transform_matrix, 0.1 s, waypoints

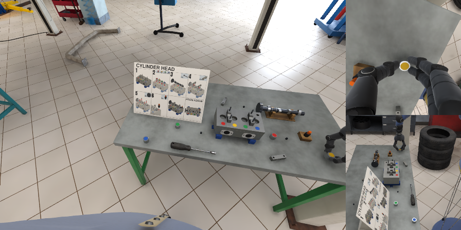R 688 -595 862, -4 -2 -100, -94 -35 4, 19, tips 0 -21 176, 15 20 177, -15 23 178. Base. Head 18 49. Camera 131 15 1539, 62 21 -76, 31 -95 -1
matrix: 0.347 -0.937 -0.041 0.688 -0.938 -0.347 -0.018 -0.595 0.002 0.045 -0.999 0.862; gripper: 0.019; thumb: 0.000 -0.021 0.176; index: 0.015 0.020 0.177; middle: -0.015 0.023 0.178
base: 0.000 0.000 0.000
head: 0.316 0.855

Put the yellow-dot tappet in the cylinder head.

matrix: 0.346 -0.937 -0.040 0.647 -0.938 -0.346 -0.018 -0.567 0.003 0.044 -0.999 0.904; gripper: 0.004; thumb: 0.000 -0.011 0.173; index: 0.015 0.015 0.176; middle: -0.015 0.013 0.175
base: 0.000 0.001 0.000
